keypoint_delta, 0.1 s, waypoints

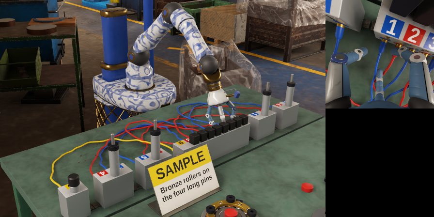R 247 707 1436, 27 94 -22, -88 14 -46, 66, tips 0 -40 146, 33 18 146, -39 22 146. Base. Camera 764, 0 40 91, 100 1 0

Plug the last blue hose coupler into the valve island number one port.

R498500501508497501497500495t500501500i501501500m494504500 B500500500
